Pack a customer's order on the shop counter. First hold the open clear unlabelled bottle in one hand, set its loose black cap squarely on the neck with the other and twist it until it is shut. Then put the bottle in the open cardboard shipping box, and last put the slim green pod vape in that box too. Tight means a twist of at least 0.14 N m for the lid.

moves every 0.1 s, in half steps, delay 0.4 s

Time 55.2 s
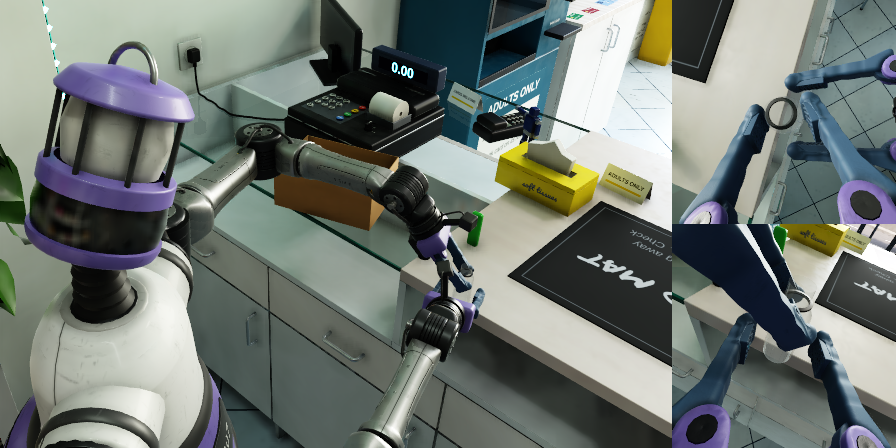C536 R566709489539531587591500458054e504698371 L567704490560579485475500403033e467666541

hold
hold
hold
hold
hold
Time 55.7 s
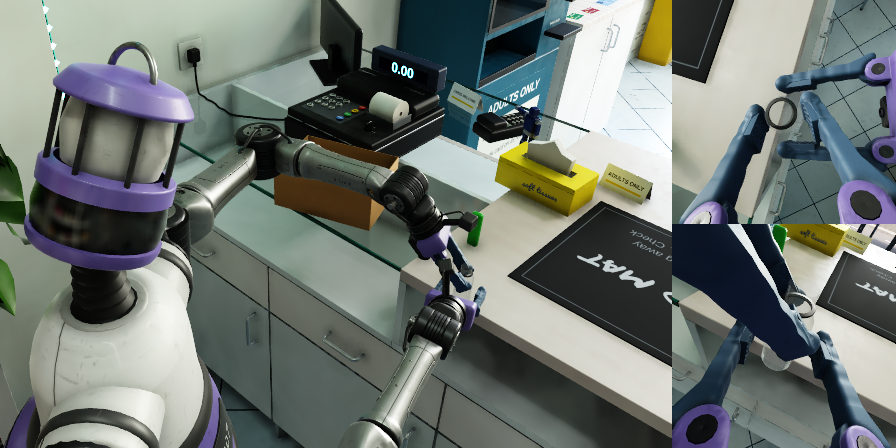C536 R567709491540531587591500458054e504696374 L567703489560579485475500403033e466666541

R500500500500500500493
R500500500500500500504
hold
hold
hold
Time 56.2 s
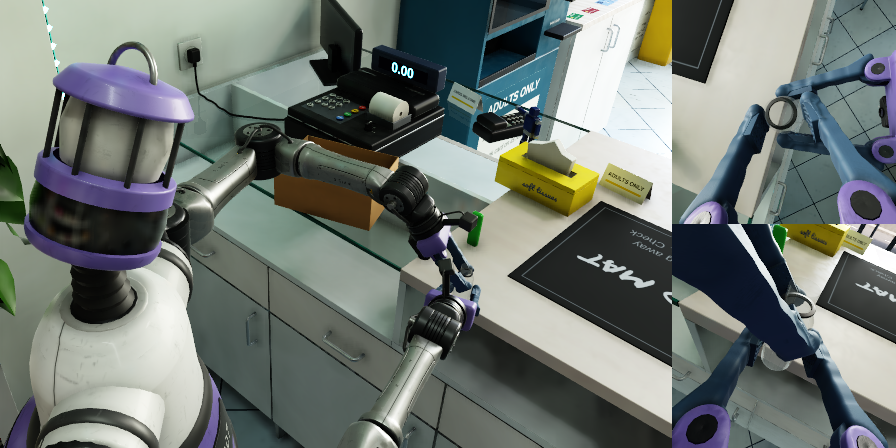C536 R567709491540531587591500458032e504696374 L567703490560579485475500403033e466666541

hold
hold
L500500500500500500524
hold
